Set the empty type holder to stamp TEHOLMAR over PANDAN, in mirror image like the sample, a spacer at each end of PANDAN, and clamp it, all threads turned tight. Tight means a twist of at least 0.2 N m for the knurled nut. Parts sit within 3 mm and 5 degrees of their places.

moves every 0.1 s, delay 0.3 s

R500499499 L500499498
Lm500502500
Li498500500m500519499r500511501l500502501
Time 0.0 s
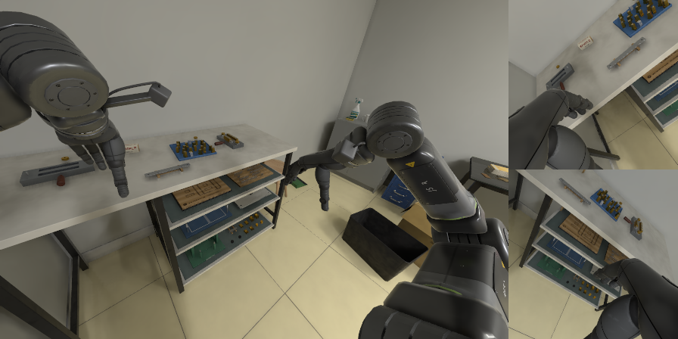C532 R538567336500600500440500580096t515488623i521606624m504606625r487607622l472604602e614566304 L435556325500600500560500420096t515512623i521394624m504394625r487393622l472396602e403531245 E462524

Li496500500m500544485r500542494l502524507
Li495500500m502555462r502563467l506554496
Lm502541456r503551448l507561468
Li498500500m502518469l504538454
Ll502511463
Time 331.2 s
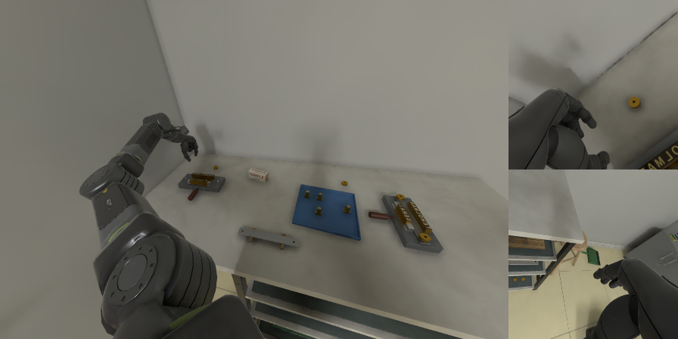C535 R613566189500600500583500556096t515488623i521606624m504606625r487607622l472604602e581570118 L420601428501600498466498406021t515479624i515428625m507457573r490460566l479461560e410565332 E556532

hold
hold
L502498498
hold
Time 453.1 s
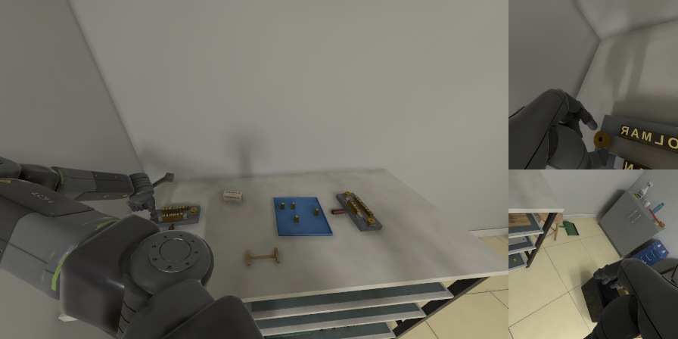C534 R619568193500600500583500556096t515488623i521606624m504606625r487607622l472604602e586572123 L391633376501600500587499451017t516475625i515431625m507456569r490460561l478460555e397539304 E556532

L501500500499443501500r500500502e514521535
L501499500500443501500r500500502
L502499501500443500500
L501499501500445500500e515520526
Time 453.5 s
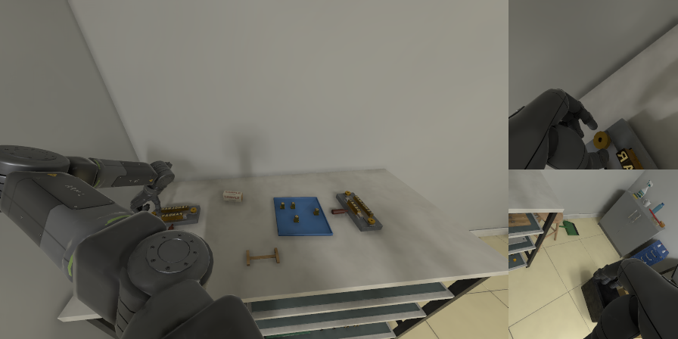C534 R619568193500600500583500556096t515488623i521606624m504606625r487607622l472604602e586572123 L391633376500600500597500525017t515476625i515431625m506457574r490460565l479461559e401546318 E556532

L501500500500450500500
L501500500500457500500
L501502500499468500500
L501503500500479500500
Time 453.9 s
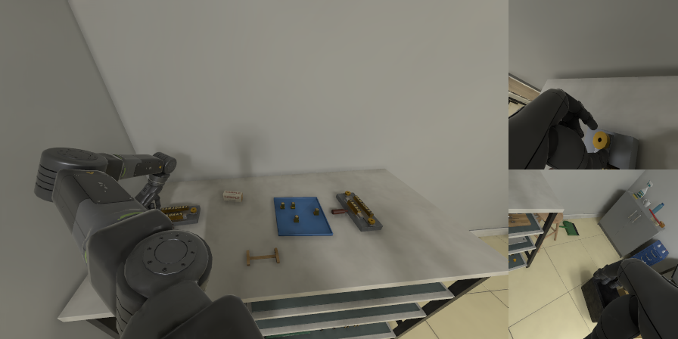C534 R619568193500600500583500556096t515488623i521606624m504606625r487607622l472604602e586572123 L391633376500600500552500585017t515476625i515431625m506456574r490460566l479461559e407554328 E556532

L501502500500490501500
L501500499500496501500
hold
hold
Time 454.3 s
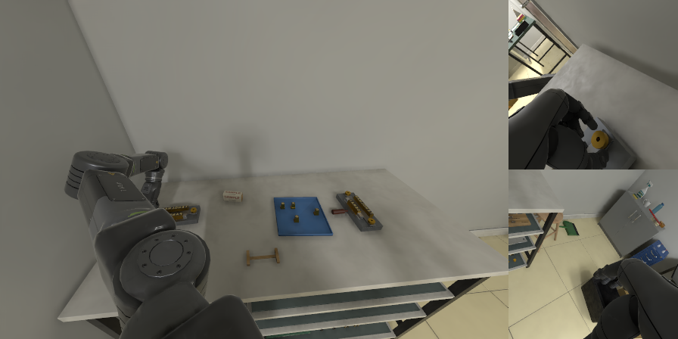C534 R619568193501600500583500556096t515488623i521606624m504606625r487607622l472604602e586572123 L391634376500600500515500599017t515476625i515431625m506456574r490460566l479461559e411556332 E556532

hold
Lt500494500i500504500
hold
L501499501500502499500i500504500
L501498501500505499500t500500499i500504500
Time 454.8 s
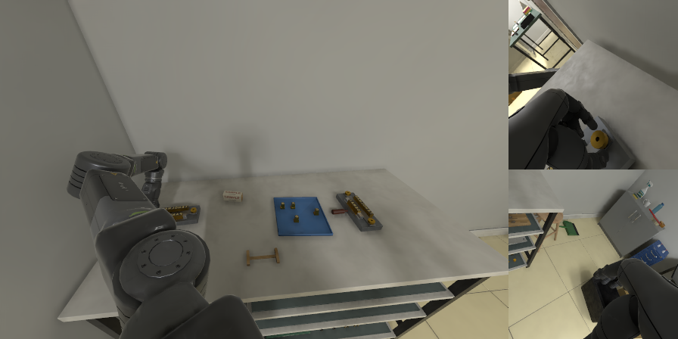C534 R619568193501600500583500556096t515488623i521606624m504606625r487607622l472604602e586572123 L391634376500600500513500599017t515476625i515431625m506456574r490460566l479461559e411557332 E556532

L501498500501512500500i500505500
L501499499501522500500t500494499i500506499r500500499e491494489
L501499499500536500500t501488497i502511496m500500497r500500497l500500498
L501499500500548500500t501484496i502513495e486486480
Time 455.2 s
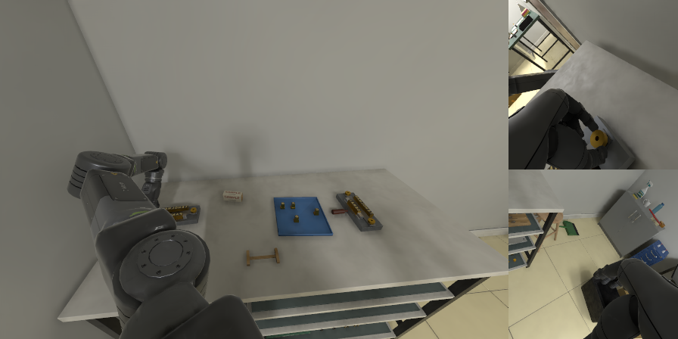C534 R619568193501600500583500556096t515488623i521606624m504606625r487607622l472604602e586572123 L391634376501600500517500598011t515472624i515434626m506456574r490460566l479461559e410556332 E556532

L501499500500555501500t500490498i501507498m500500497r500500497l501500497
L500499500500556501500t501492498m500500497r500500497e483482471
L500498500500556501500t501490498i501508498m500500497r500500497l501499498
L500499499500555500500t502488497i502510497m500500497r500500497l500500498
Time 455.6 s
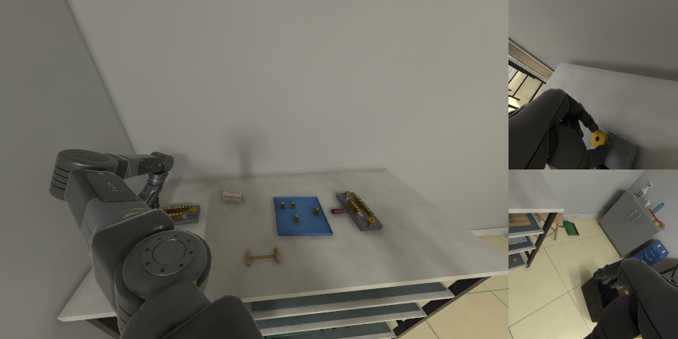C534 R619568193501600500583500556096t515488623i521606624m504606625r487607622l472604602e586572123 L391634376501600500571499570009t515470624i515436625m506456571r490460563l479461557e405550325 E556532

L500499500500555500500t501486496i502512496m500500497r500500497l500500498e486480465
L500499500500553500500t501485496i502513496m500500497l500500498
L501499500501541500500t501483494i502514495m500500497r500499498l500499498
L501499499501528500500m500500497r500499498l500499498e495491480
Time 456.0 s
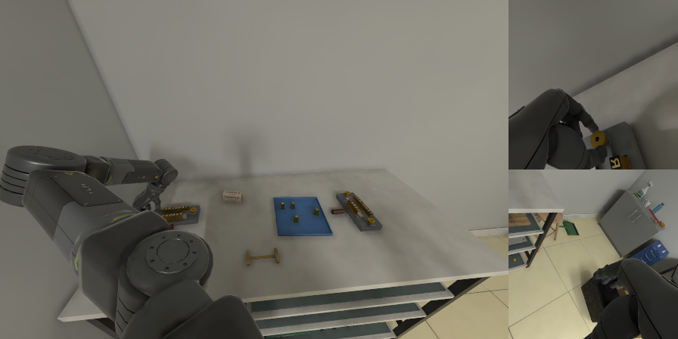C534 R619568193500600500583500556096t515488623i521606624m504606625r487607622l472604602e586572123 L391634376500600500599500511009t515471624i515436625m506456568r490460560l479460555e399543313 E556532

L501499500500521500500t501483495
L500498500500519500500t501487496i502513496m500499498r500499499l500499499
L500498500500518500500t500493498i501508498l500499499e497496487
L500498500501518500500t500494499i501506499r499498499
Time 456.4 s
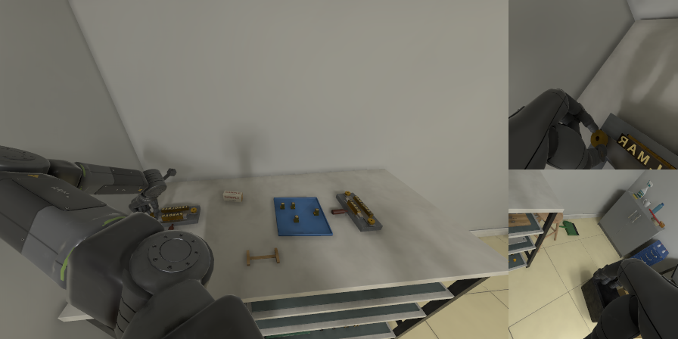C534 R619568193500600500583500556096t515488623i521606624m504606625r487607622l472604602e586572123 L391634376501600500592500460008t515469624i515436625m506456564r490460557l479459552e397539304 E556532

L500499500500518500500t499493498i501507498
L500499500500518500500i501506498m500500501
L500499500500518501500i501507498
L500498500501518500500t500490498i502509498
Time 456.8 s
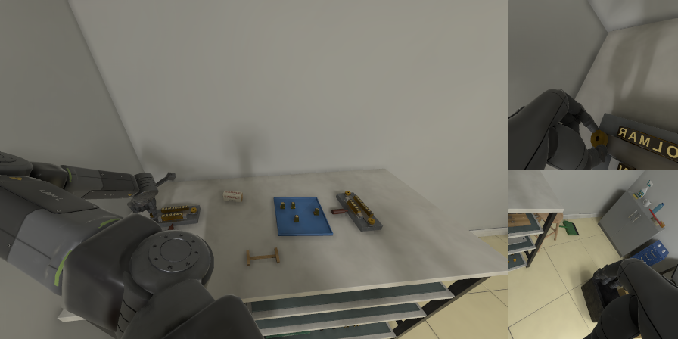C534 R619568193500600500583500556096t515488623i521606624m504606625r487607622l472604602e586572123 L391634376501600500578500438010t516470624i515436625m506455563r490458556l478458551e396537300 E556532

L500498500500518500500t500488497i502510497e499496491
L500499500500520500500t500487496i502512496m500500499
L500499501500530500500t500485496i502514496
L500499501500539500500t500491498i501508498r500499499
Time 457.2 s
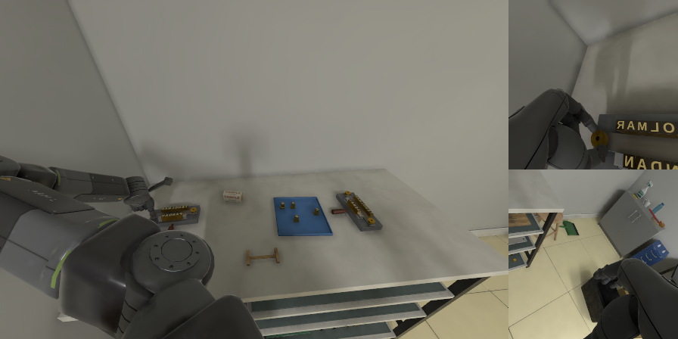C534 R619568193500600500583500556096t515488623i521606624m504606625r487607622l472604602e586572123 L391634376500600500561500420010t516470624i516436625m506455563r490458556l478458551e396534297 E556532

L501498501501540500500t500489497i501510497
L501499500501535500500t500487496i501512497
L501499500500523500500t500485495i502514496
L500499500500512500500t500483495i502515495
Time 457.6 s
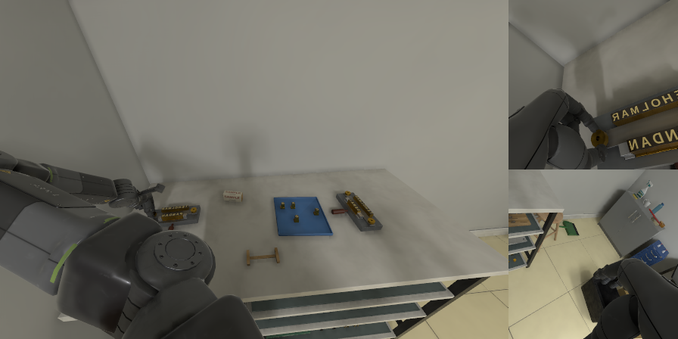C534 R619568193501600500583499556096t515488623i521606624m504606625r487607622l472604602e586572123 L391634376500600500522500402010t516470624i516436625m507455562r490457556l478458551e401527303 E556532

L501499500500506500500t500487496i502513496
L501499500500505500500t499489497i501511497
L501499500500504500500t499490497i502510497
L500499500500504500500t499494498i501506498
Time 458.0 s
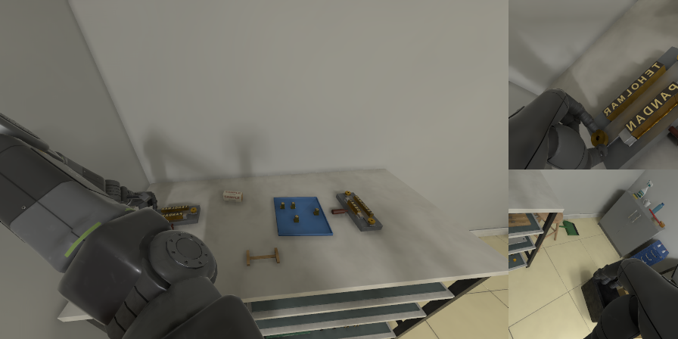C534 R619568193500600500583500556096t515488623i521606624m504606625r487607622l472604602e586572123 L391634376500600500493500400009t516469624i515436625m507455562r490457556l478458551e403525308 E556532

Lm500500501
Lr500500501
Lt499493498i501508498
Lt499491498i501510498
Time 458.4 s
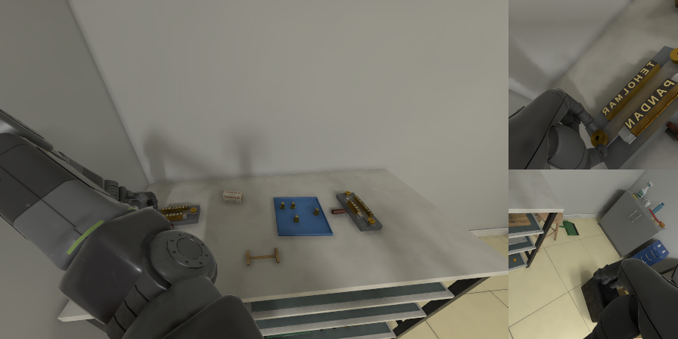C534 R619568193500600500583500556096t515488623i521606624m504606625r487607622l472604602e586572123 L391634376500600500487500401010t516470624i515435625m507455562r490457556l478458551e404525309 E556532

L501498501t499489497i501511497
Lt500488496i502513496r500500499
Lt500486496i503514496
Lt500493498i501507498
L501498500500498500500t500501500i499500500r500500501
L501497500500492500500i499499500
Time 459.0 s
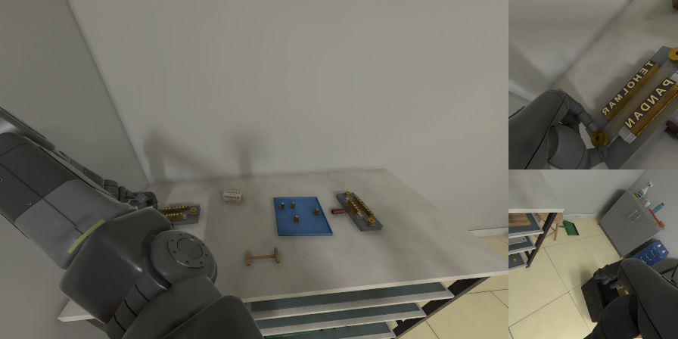C534 R619568193500600500583500556096t515488623i521606624m504606625r487607622l472604602e586572123 L391634376500600500487500401009t516469624i515436625m507455563r490457556l478458551e404525309 E556532

L501495500500484500500t500502500i500498500
L501495501500475500500t500502500i500497500
L501496500500467500500t500503500i500497500e482513468
L502498499500459500500t500503500m500501505r500500503l500501501e477526465
